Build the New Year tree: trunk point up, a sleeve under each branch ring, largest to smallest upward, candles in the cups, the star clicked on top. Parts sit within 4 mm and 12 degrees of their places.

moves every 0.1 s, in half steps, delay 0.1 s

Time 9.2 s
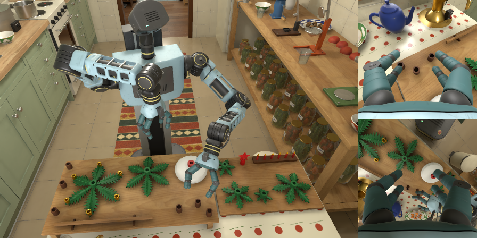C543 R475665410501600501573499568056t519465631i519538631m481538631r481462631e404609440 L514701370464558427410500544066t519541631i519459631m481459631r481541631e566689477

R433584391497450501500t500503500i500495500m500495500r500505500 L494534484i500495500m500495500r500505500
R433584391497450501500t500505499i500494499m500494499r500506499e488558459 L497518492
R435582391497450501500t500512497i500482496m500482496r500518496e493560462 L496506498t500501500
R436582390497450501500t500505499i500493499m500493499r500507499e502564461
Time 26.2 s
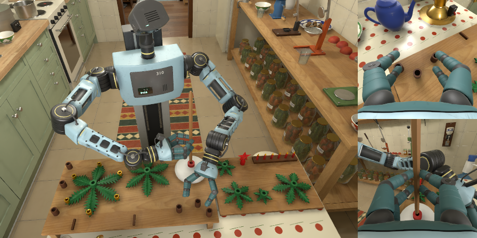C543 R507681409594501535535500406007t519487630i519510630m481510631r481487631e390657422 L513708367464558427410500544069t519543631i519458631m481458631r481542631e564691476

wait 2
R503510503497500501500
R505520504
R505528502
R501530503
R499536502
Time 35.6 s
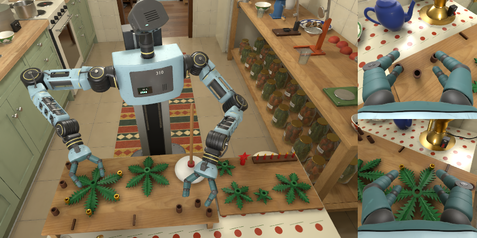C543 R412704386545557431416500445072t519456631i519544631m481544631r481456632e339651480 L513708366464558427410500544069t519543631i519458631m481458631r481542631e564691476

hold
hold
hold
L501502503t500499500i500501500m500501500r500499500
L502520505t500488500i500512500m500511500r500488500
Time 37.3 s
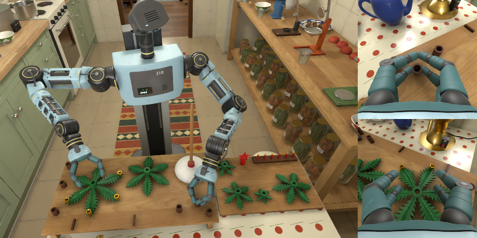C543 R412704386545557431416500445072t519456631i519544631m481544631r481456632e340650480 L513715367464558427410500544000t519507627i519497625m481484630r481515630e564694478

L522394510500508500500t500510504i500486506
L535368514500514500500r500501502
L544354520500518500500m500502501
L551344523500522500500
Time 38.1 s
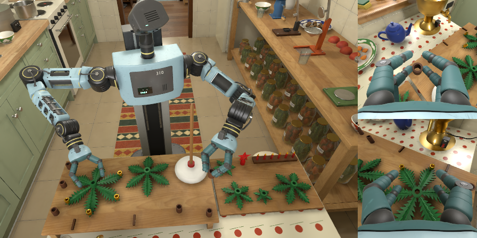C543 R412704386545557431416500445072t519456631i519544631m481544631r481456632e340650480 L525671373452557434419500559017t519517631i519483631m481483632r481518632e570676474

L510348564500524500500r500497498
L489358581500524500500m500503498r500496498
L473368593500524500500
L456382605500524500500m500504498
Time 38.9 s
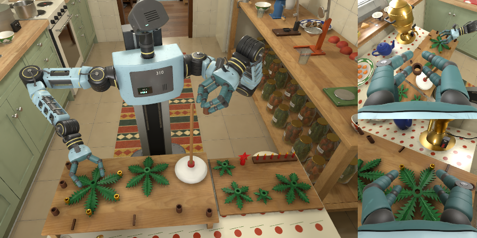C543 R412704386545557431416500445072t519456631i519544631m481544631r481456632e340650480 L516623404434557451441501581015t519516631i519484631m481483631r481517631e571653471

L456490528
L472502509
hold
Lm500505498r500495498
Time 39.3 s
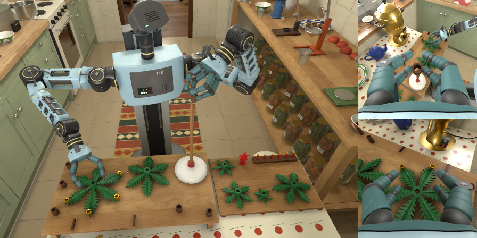C543 R412704386545557431416500445072t519456631i519544631m481544631r481456632e340650480 L509621409432558455444500583015t519516631i519484631m481483632r481517631e570652470

L501500503
Lm500506498r500494498
hold
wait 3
L503500503m500507498r500494498
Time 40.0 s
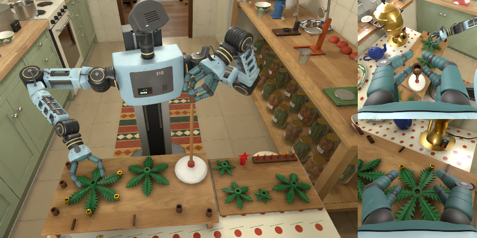C543 R412704386545557431416500445072t519456631i519544631m481544631r481456632e340650480 L509621409432558455445500583015t519516631i519484631m481483631r481517631e570652470

hold
hold
Lr500493498
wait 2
R500518504t500513500i500488500m500488500r500511499 L497510503497500501500
R499534506 L495522502497500503500
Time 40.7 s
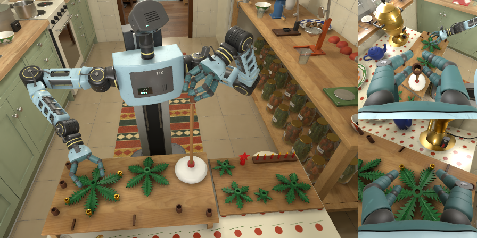C543 R412704386545557431416500445072t519456631i519544631m481544631r481456632e340650480 L509621409432558455445500583015t519516631i519484631m481483631r481517631e570653470

R498540505t500512500i500488500m500488500r500511500 L495534502m500508497
R498532504t500512500i500488500m500488500r500512500 L498542504
Rt500512500i500488500m500488500r500512500 L500558504r500492498
Rt500512500i500488500m500488500r500512500 L500578504
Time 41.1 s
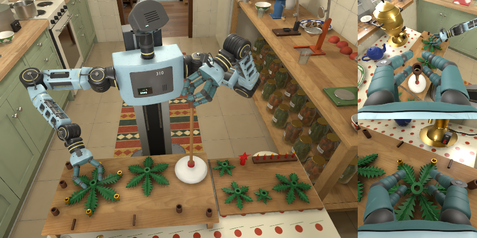C543 R412710387545557431416500445041t519473631i519530631m481529631r481470631e340652479 L508627409431556454444500583015t519516631i519484631m481484631r481517631e571657471

Rt500505500i500493500m500493500r500511500 L500600504
R501500503t500504500i500494500m500495500r500505500 L501614503m500508498
Rt500501500i500498500m500498500 L501624503
R501498503t500507498i500489497m500490497r500509497 L501628503
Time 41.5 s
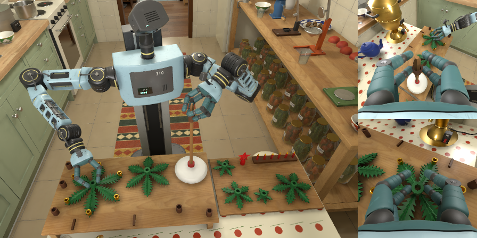C543 R412711387545557431416500445023t519481631i519520631m481520631r481480631e340652478 L508646409431556454444501583015t519516631i519484631m481483631r481517632e575669477

R499488502t500513495i500479492m500479492r500520492 L500630504
R499476502t500517492i500474487m500472487r500527487 L500630504r500491497
R501462503t500496502i500505502m500499501r500501501 L500630504e509548557
R503454503 L501628503
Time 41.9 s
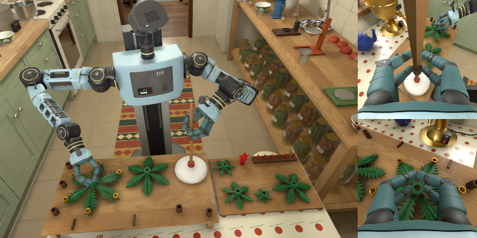C543 R412708387545557431416500445000t519492627i519504626m481517631r481482630e340651479 L508669409431556454444500583015t519516631i519484631m481483631r481517631e578681487

R501456503 L501628503m500509497
R501466503r500503500 L501624503
R500480500m500497499r500503499 L501606503
R500490500r500504499 L501586503
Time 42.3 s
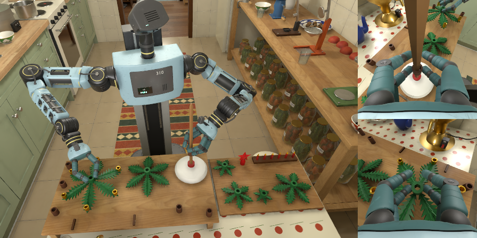C543 R412701387545557431416500445017t519483631i519516631m481519632r481481632e340648481 L508692409431556454445500583015t519516631i519484631m481483631r481517631e579689497

L501560503r500491496
Rm500496498 L501540503
Rr500504498 L501520503m500509496
Rm500495498
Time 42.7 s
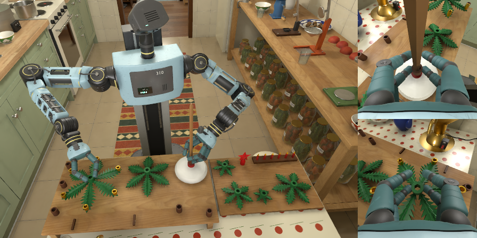C543 R412701387545557431416500445017t519483631i519517631m481519631r481481632e340648481 L508703409431556454445500583015t519516631i519484631m481483631r481516631e578693501

Rr500505498 Lr500491497
hold
R501498503m500495499 Lm500510496
Rr500506498 Lm500510496
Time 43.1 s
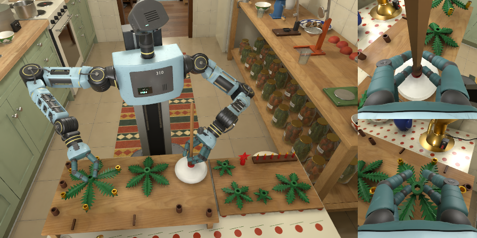C543 R412701387545557431416500445017t519483631i519517631m481519631r481481631e340648481 L508703409431556454444500583015t519516631i519484631m481483631r481516631e578693501

Rm500494498 Lm500510497
hold
Rr500506498 Lt500502500i500497500m500508497r500493497
R501486503500498500500m500493498 Lt500514501i500485501m500495499r500506499
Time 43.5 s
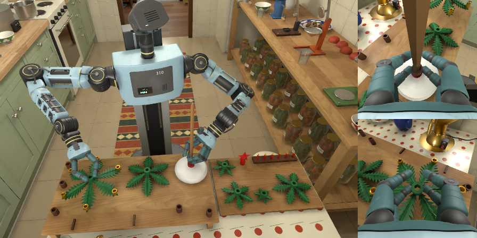C543 R412701387545557431416500445017t519483631i519517631m481519631r481481631e340648481 L508703409431556454444500583016t519516631i519484631m481483631r481516631e578693501

R501468503r500507498 Lt500526501i500474501m500479500r500522500
R499436502500494500500 Li500476500m500474499r500526499
R499404502500492500500 L501498503m500477500r500522500
R500372500500490500500m500492498 L505488504m500488500r500512500
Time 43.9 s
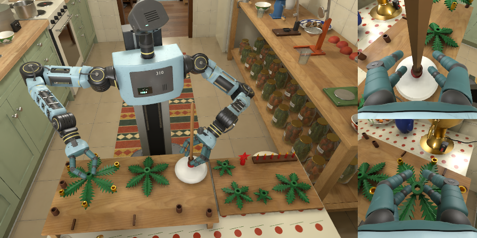C543 R412694387546558432417500444017t519483631i519517631m481519631r481481631e340646482 L508703409431556454444500583061t519539632i519462632m481465631r481535631e578693501

R502350501500488500500r500508498 L511474509t500502499
R503338503500486500500 L535468520r500501501
R503334503498484499500 L563470535
R505334504498484499500m500492498 L594470525500498500500
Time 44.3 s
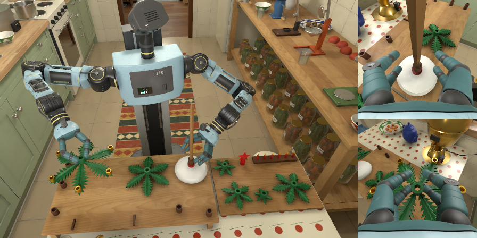C543 R412668387550558436422500438017t519483631i519517631m481518631r481482631e340645485 L512699411431556454444500583069t519542631i519458631m481457631r481543631e579691502

R506334505499486497500r500509498 L616464496500494500500
R515336505501486498500m500491498 L627460457500492500500
R530340507501486498500e561556319 L628460426500488500500e500494480
R557354510501484498500m500491497r500509497e590526312 L611470397500484500500e485492423
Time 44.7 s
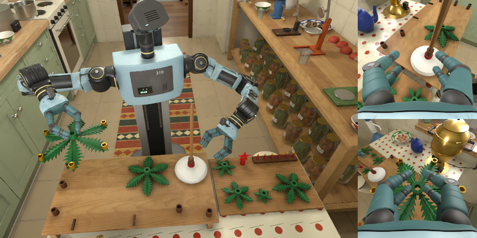C543 R413638388557558441428500430017t519483631i519517631m481519632r481482632e341651470 L532693409433556451441500581069t519543631i519457631m481457631r481543631e583686508

R589370521500484500500 L584482373501482498500
R620396531499484502500m500490497 L536502363501480498500
R640426540497484501500r500510497 L484522361501480498500
R650456542498484499500 L439540369501480498500
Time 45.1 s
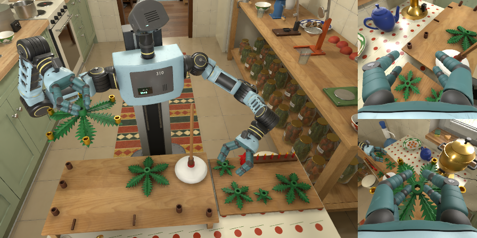C543 R430616391562558448436500423017t519483631i519517631m481518632r481482632e359652440 L545691387438556445434499575069t519543631i519457631m481457631r481543631e579685492

R654478544499486497500m500490496 L409550377499482497500
R656492543499486497500r500510496 L403556394499486497500
R660498544499486497500m500489496 L410558413499488497500
R662500545499486497500e596468467 L432552438
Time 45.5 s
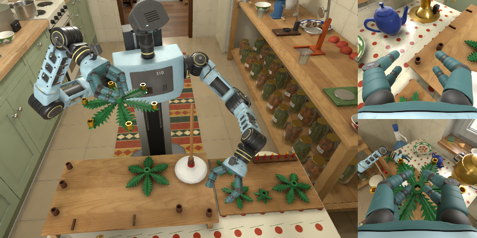C543 R457612399567558453443500418017t519483631i519517631m481518631r481482632e376644429 L531700365443557441427499569069t519543631i519457631m481457631r481542631e566686474

R662500545501486498500e601464476 L455544460
R660500544501486498500r500511496 L476530480
R658500544499486497500m500489496 L488516492
R644512535499488497500
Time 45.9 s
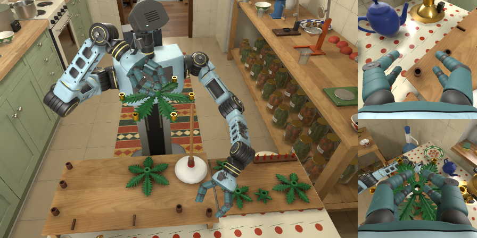C543 R486612407570558459450500413017t519483631i519517631m481518631r481482631e394637424 L523708358445558439426500567069t519543631i519457631m481457631r481542631e557687467

R623532525499490497500
R589544512m500488496
R553548500499496497500
R524536496
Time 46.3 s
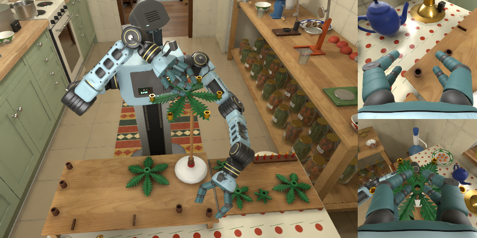C543 R507618411572558463455500411017t519483631i519517631m481518631r481482631e410636423 L523708358445557439425500567069t519543631i519457631m481457631r481542631e557687467

R508520497r500512496 L497498501
hold
R499502502
hold
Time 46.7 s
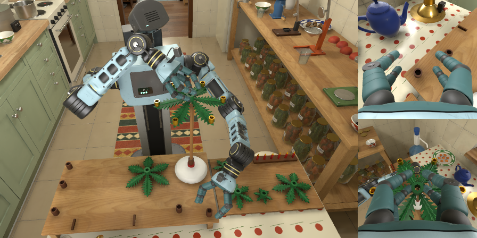C543 R509621410573557463455500410017t519483631i519517631m481518631r481482631e411639423 L523708357445557439425500567069t519543631i519457631m481457631r481542631e557687467

hold
Rm500487496
Rm500487495
Rr500513495
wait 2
Rm500487495
hold
L497498503
R497498503m500486495
Rr500514495
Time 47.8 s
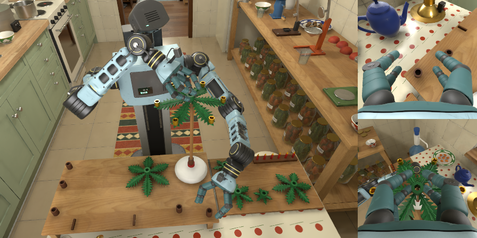C543 R509622410573557463455500410017t519483631i519517631m481518631r481482631e411639423 L523708357445557439425500567069t519543631i519457631m481457631r481542631e557687467

hold
hold
R503510497499500497500
R507520494500500496500
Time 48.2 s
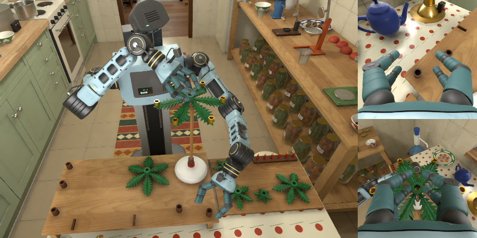C543 R509622410574557463455500410017t519483631i519517631m481518631r481482631e410639422 L523708357445557439425500567069t519543631i519457631m481457631r481542631e557687467

R505530494
R501534498499500497500
R499548502r500515495e481528494
R497562501m500485495
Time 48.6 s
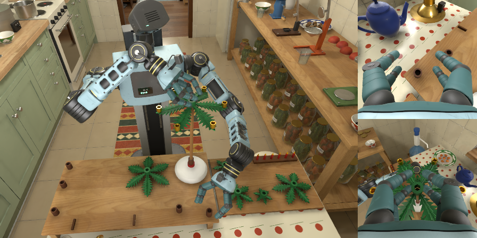C543 R510628409575555463455500411017t519483631i519517631m481518631r481482631e409644421 L523708357445557439425500567069t519543631i519457631m481457631r481542631e557687467

R499584502
R498600499
R499614502
R497620503
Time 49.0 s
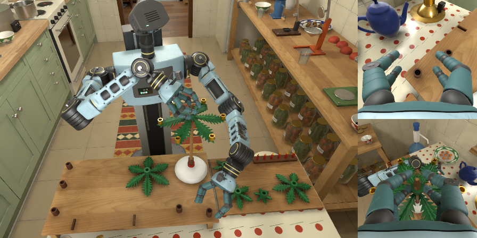C543 R510643409575555463455500411017t519483631i519517631m481518631r481482631e405650420 L523708357445557439425500567069t519543631i519457631m481457631r481542631e557687467

R498624504e466566502
R498624504
R498624504r500516494
R497622503
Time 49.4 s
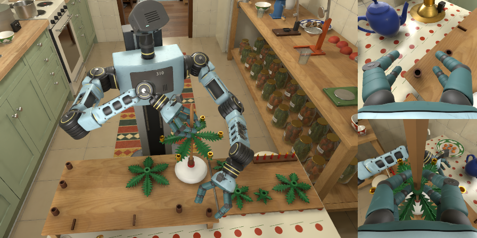C543 R510665409575555463455500411017t519483631i519517631m481518631r481482631e400663420 L523708357445557439425500567069t519543631i519457631m481457631r481542631e557687467

R498622504m500484494e478560514
R497616501
R498600504
R497580503
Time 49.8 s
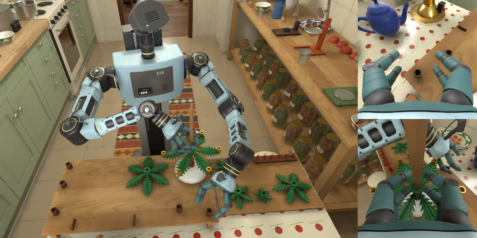C543 R510687409575555463455500410017t519483631i519517631m481518631r481482631e396674423 L523708357445557439425500567069t519543631i519457631m481457631r481542631e557687467

R499554502
R499536502
Rr500517494
R499508502
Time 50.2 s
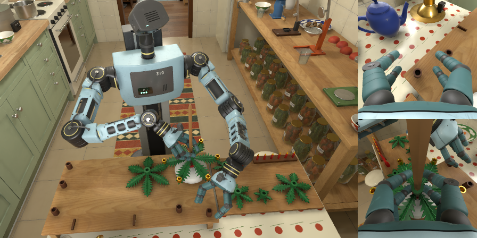C543 R510697409575555463455500410017t519483631i519517631m481518631r481482631e394680425 L523708357445557439425500567069t519543631i519457631m481457631r481542631e557687467

hold
hold
Rt500494500i500506500m500489495r500511495 L500518504t500494500i500506500m500506500r500495499
Rt500482500i500518500m500502497r500498497 L499538506500498500500t500487500i500512500m500512500r500489499
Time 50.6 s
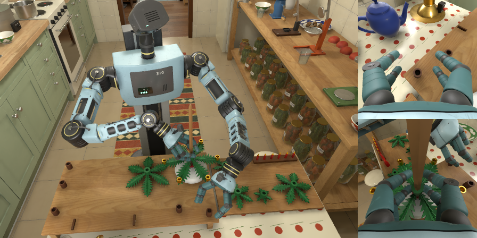C543 R510697409575555463455500410019t519482631i519518631m481518631r481482631e394681425 L523709358445557439425500567068t519542631i519458631m481458631r481542631e557687467

R499498502t500474500i500527500m500516499r500484499 L499544506i500512500m500512500r500489500
R499496502m500521499r500479499 L500536504t500488500i500512500m500512500r500488500
R491482505m500522500r500478500 L500518504t500488500i500512500m500512500r500488500
R480470511m500515501r500484501 Lt500488500i500512500m500512500r500488500
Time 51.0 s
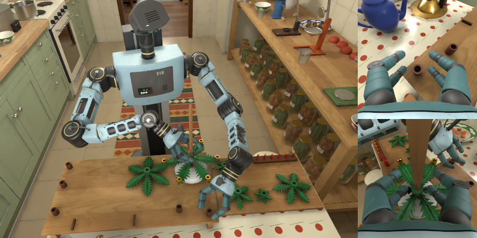C543 R510697409575555463455500410066t519458631i519541632m481532630r481468630e394681425 L523715358446557439425500566042t519528631i519470631m481470631r481530631e556690468

R452462522m500509501e457476502 L498500504t500490500i500512500m500512500r500488500
R429454529500496500500t500499500 Lt500495500i500505500m500505500r500495500
R427424515500488500500 Lt500497500i500505500m500505500r500495500
R440388492499478502500 L497494501t500497500i500505499m500505499r500495499
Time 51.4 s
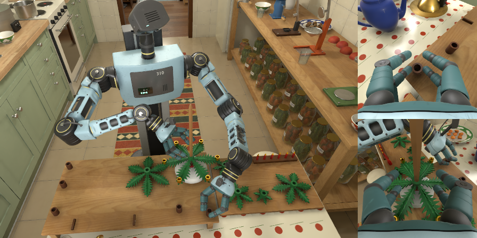C543 R501690412575555464457500410072t519456631i519544631m481543631r481456631e388677426 L523716358446557439425500566020t519517631i519481631m481481631r481519631e556690469

R460360471501468503500 L499478502t500491497i500515495m500514495r500486495
R480350462501462503500 L501456503t500498499i500505498m500505498r500495498
R508372468500454500500 L507422510500502500500t500502501i500498501m500501501r500499501e520468496
R530406483501452498500 L511392518500504500500t500505502m500500501r500499501
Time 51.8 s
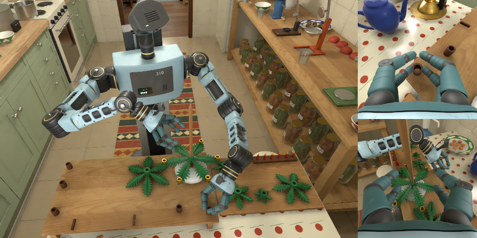C543 R495666407580557479474500403072t519456631i519544631m481544631r481456631e380666426 L523711358446558439425500566005t519512629i519490629m481483631r481517631e557689468

R540456499499462497500 L518364528500508500500
R538494508498476499500 L522350534500510500500m500502500r500497500
R532520512498486499500 L524340539500512500500r500497499
R526530514500488500500 L522338543500512500500m500503499r500497499
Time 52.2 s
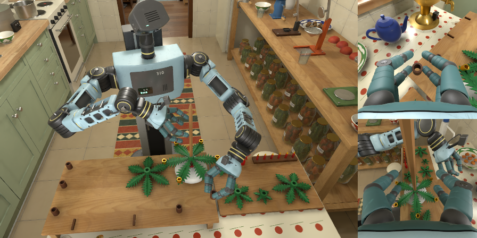C543 R502659407582556497496500400072t519456631i519544631m481544631r481456631e389663423 L526688363443558441428500569015t519516631i519485631m481482632r481517632e562681468

R512538517500478500500 L517338550500512500500r500497499
R497540516500468500500 L511342558500512500500r500497499e517428497
R478526510500470500500 L499346570500512500500m500504499e517430501
R466506502500478500500 L489352583500514500500r500496499
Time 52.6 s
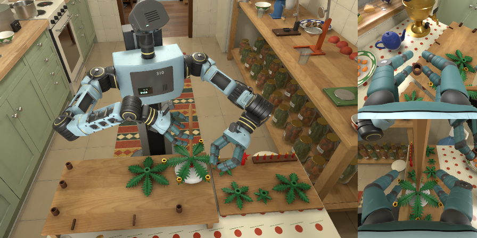C543 R504666410582557509511500401072t519456631i519544631m481544631r481456631e391667422 L529659372440558445433500574016t519516631i519484631m481482632r481517632e566669467

R459492499500486500500 L474362596500514500500m500504498
R453492496500488500500 L463372604500514500500r500496498
R434506490500484500500e461506513 L452386614500512500500m500504498
R411526484499476502500 L444398617502512501500m500505498
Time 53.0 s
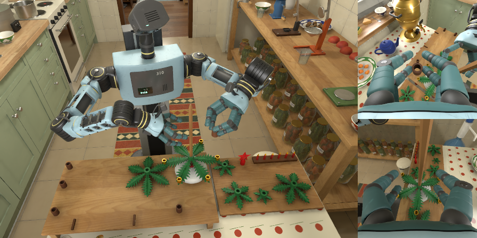C543 R496666409581556517520500402072t519456631i519544631m481544631r481456631e388669423 L525635388436557449438501579016t519516631i519484631m481483631r481517631e569659469

R395560481499470502500 L438416612502512501500
R387590482499466502500 L438434597502512501500r500495499
R392616482502464501500 L445464563
R402626484501466503500 L455488532
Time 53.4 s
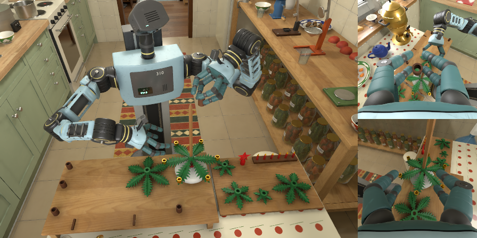C543 R478677406576557531538499407072t519456631i519544631m481544631r481456631e378673428 L514621407433558453443500582016t519516631i519484631m481483631r481517631e570654470

R424626489501470503500 L472502509m500505499
R447618496499476502500 Lr500494498
R474590504499484502500
R494562508 L500500504m500506499
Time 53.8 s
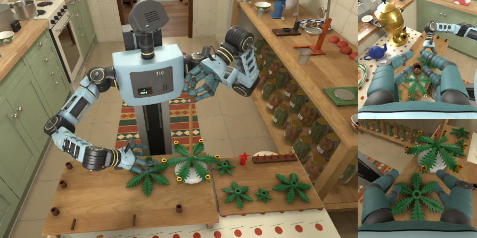C543 R465699404570556544553500415072t519456631i519544631m481544631r481456631e373681433 L509621409432558455444500583016t519516631i519484631m481483631r481517631e569653469

R503532508
R502514505 Lm500506498r500494498
hold
hold
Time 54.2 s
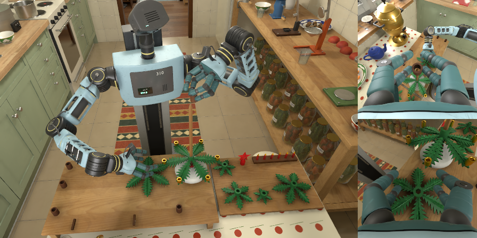C543 R465705405569557545555500416072t519456631i519544631m481544631r481456631e374684434 L509621409432558455444500583016t519516631i519484631m481483632r481517631e569653469

Lm500506498
Lm500507498
Lr500493498
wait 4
R502500501
hold
Lm500508497r500492497
R501498503
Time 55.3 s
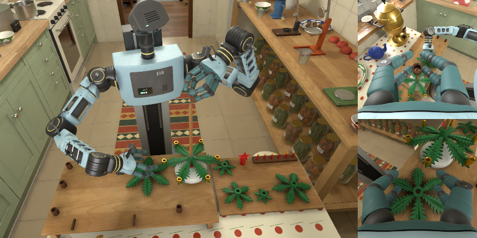C543 R465705405569557545555500416072t519456631i519544631m481544631r481456631e374684434 L509621409432558455444500583016t519516631i519484631m481483631r481517631e569653469

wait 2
R500518500t500512500i500488500m500488500r500512500e503500499 L490506498497500501500
R499534497 L483516494495500502500
R497540497t500511500i500488500m500488500r500512500 L483526494
R498532499t500512500i500488500m500488500r500512500 L491536500
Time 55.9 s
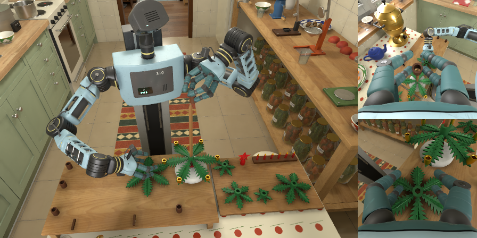C543 R465707404569557545555500416057t519464631i519537631m481537631r481463631e374684434 L508622408432557454444500583016t519516631i519484631m481483631r481517631e569655469

R499518502t500512500i500488500m500488500r500512500 L499550506499502502500e520538520
Rt500512500i500488500m500488500r500512500 L506568511r500491497
Rt500504499i500495499m500495499r500505499 L507590510m500508497
Rt500514495i500479493m500479493r500521493 L506610507
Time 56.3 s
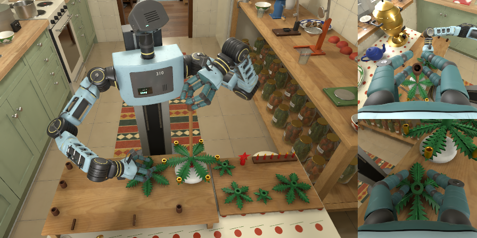C543 R465712404569557545555500416031t519477631i519524631m481524631r481476631e374686435 L507631408431556454445501583016t519516631i519484631m481483631r481517631e572661472

Rt500504498i500494498m500494498r500506498 L502624505
R497498501t500514495i500479492m500479492r500522492 L500630504m500509497
R489488499t500519490i500472483m500465480r500535480 L501632503
R474476499t500521489i500470480m500462476r500538476 L501634503
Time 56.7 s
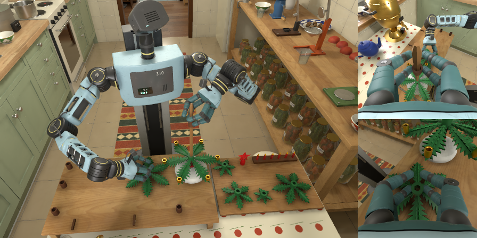C543 R465712404569557545555500416009t519487628i519511628m481518630r481482630e374685435 L508652409431555454445501583016t519516631i519484631m481483631r481517631e576675480

R448462494t500511495i500483490m500467482r500533482 L501632503
R431450493t500505498i500492496m500474488r500525488 L498628504
R443426494t500498501i500501500m500483493r500517493 L498612504
R468406498t500488505i500516506m500500501r500500501 L498592504
